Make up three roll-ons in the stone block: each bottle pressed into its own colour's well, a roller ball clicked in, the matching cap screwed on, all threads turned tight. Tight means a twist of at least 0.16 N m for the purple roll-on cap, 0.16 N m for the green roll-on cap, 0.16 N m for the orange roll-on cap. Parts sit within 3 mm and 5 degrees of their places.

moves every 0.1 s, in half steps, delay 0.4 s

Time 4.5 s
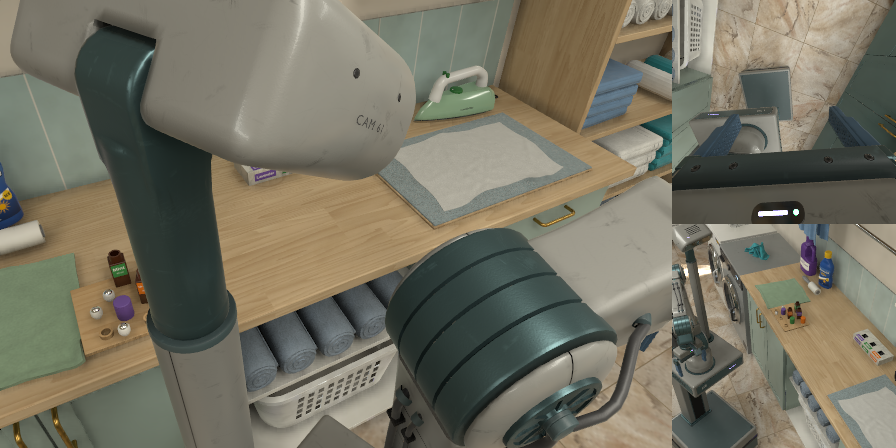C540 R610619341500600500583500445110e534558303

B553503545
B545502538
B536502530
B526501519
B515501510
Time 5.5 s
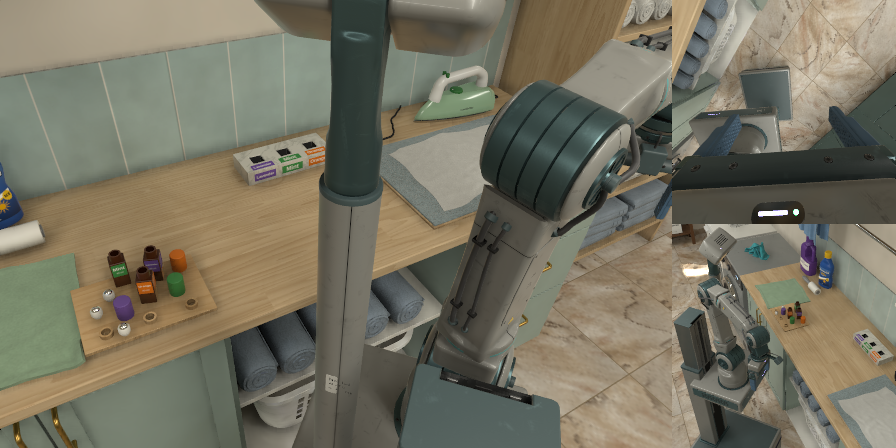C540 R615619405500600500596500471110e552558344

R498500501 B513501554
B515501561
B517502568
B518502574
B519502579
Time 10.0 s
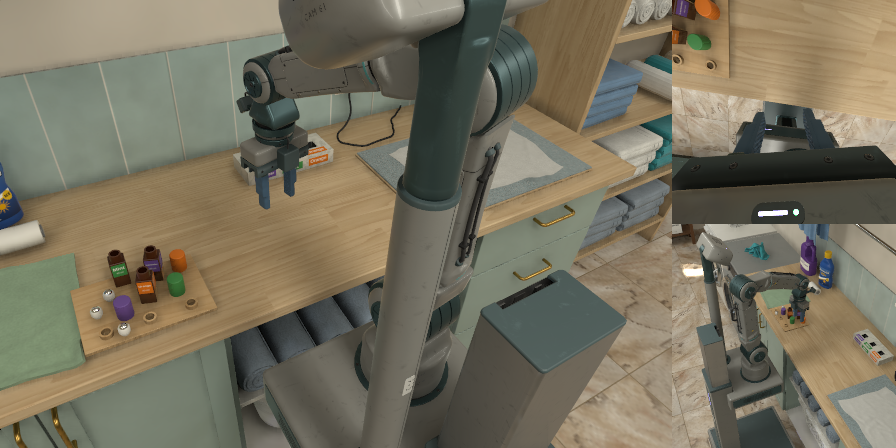C540 R479646432501600500570499571046e541558378

R396542459501488502500
R399542455501490502500
R402540457499490503500
R407538461500490500500
R428530471500492500500
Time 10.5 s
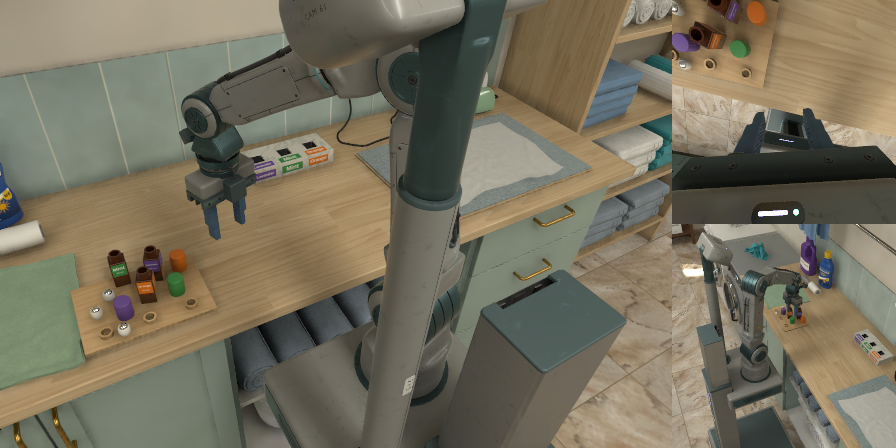C540 R456656421501600500563499577046e526559391

R452520479501494502500
R478508491
R493502498
hold
hold
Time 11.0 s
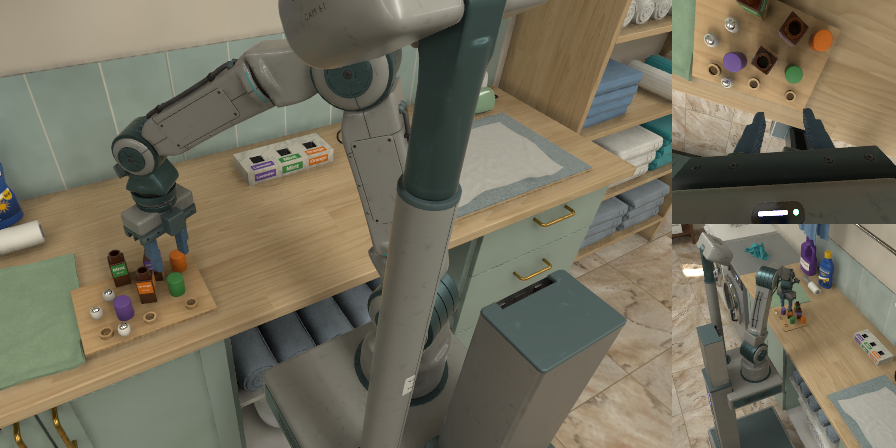C540 R434665412501600500557499582046e509564399

hold
hold
R483502511500482500500
R462508524500460500500
R432514541499430498500
R413518554499410498500
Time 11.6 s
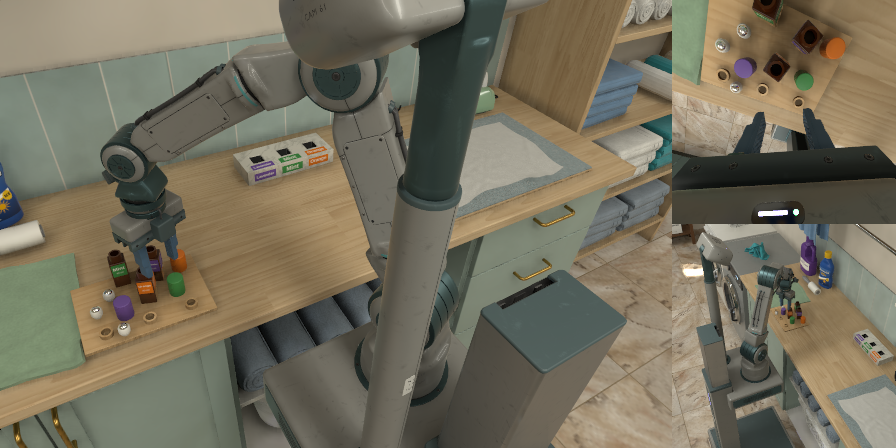C540 R432665411500600500556500583046e509564399

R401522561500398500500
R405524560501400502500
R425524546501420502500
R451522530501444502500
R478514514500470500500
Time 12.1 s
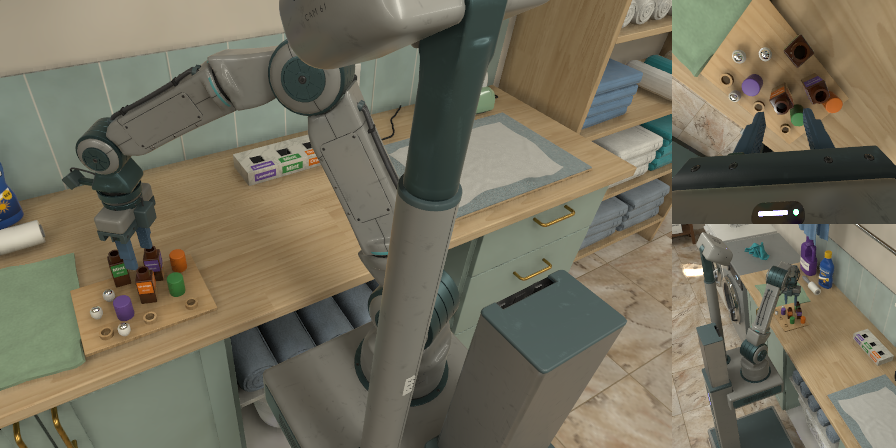C540 R416668421501600500499500600046e495574412

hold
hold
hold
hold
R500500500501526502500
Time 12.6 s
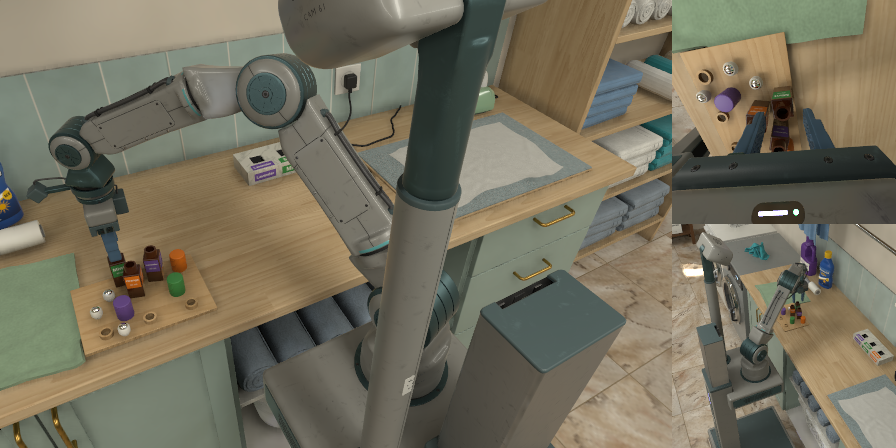C540 R404673428501600499457501590046e486583420

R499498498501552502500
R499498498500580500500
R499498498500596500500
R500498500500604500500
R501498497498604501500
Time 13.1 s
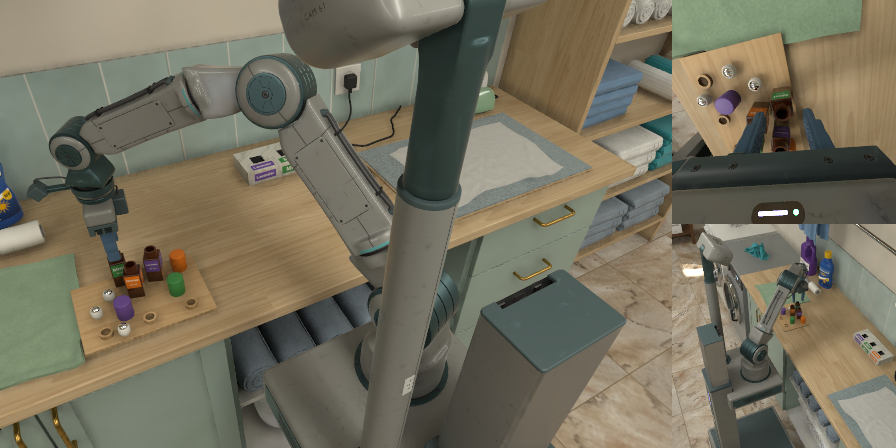C540 R404673428500600500467500594046e486583419

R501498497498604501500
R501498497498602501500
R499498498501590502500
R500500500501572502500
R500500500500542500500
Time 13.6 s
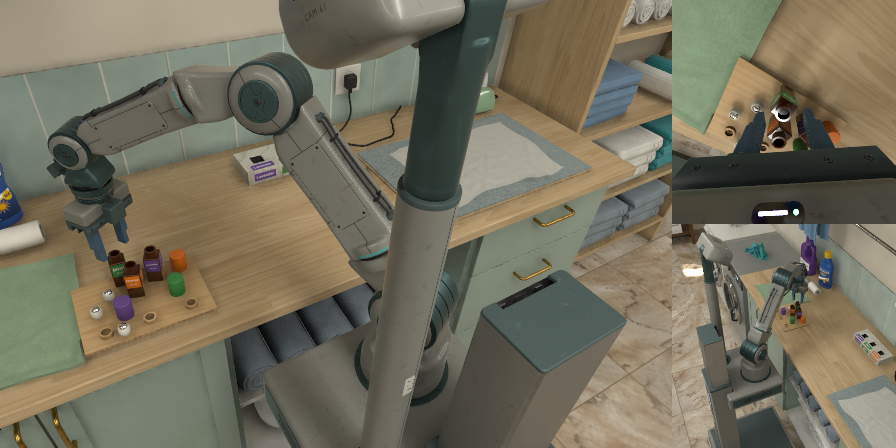C540 R404672428500600499556501583046e484581412

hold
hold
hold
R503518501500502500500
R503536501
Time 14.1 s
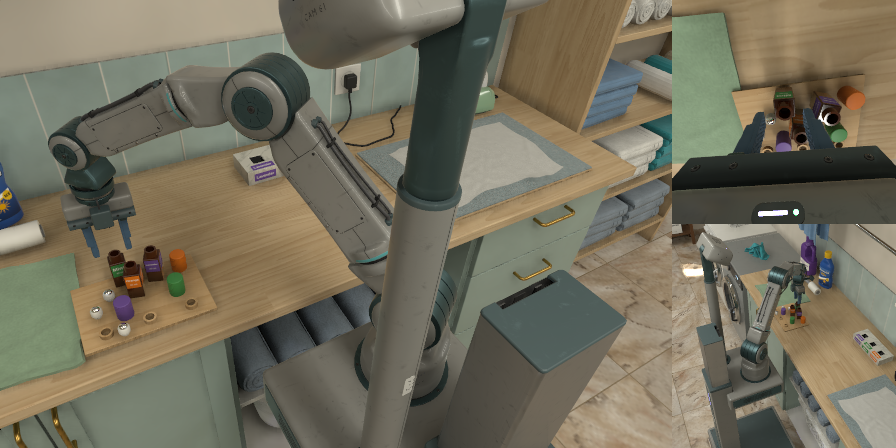C540 R404672427499600500589501545046e483580408

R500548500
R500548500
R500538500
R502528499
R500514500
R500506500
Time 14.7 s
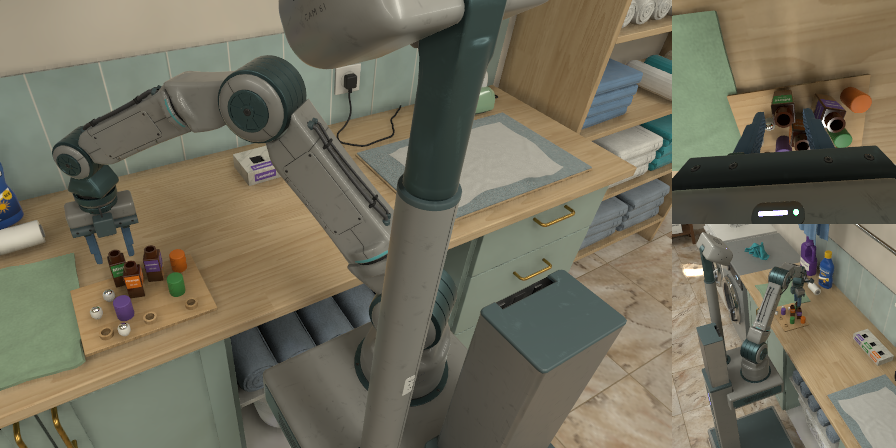C540 R404679427499600500590501544046e481582409

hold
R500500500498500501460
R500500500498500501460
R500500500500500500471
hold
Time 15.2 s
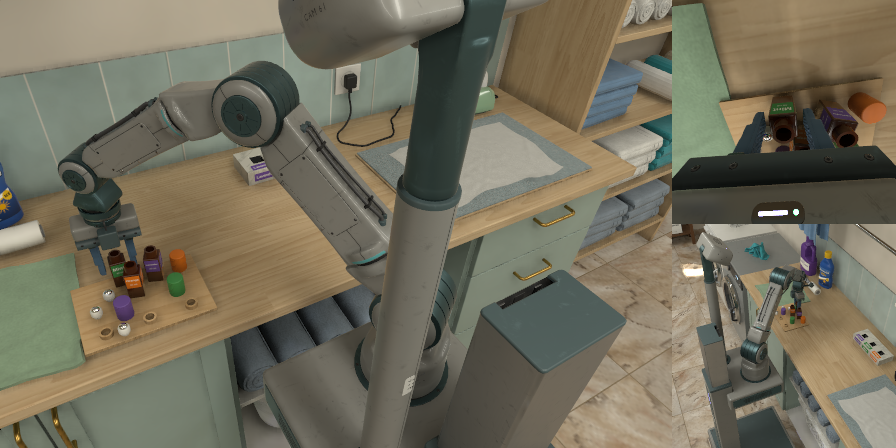C540 R404684427499600500590501544046e480584409

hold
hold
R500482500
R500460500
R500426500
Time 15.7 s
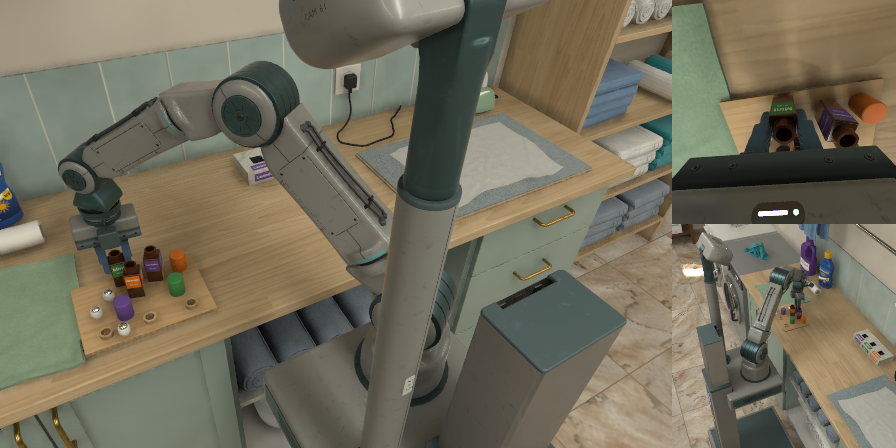C540 R404684427499600499590501544029e480584409

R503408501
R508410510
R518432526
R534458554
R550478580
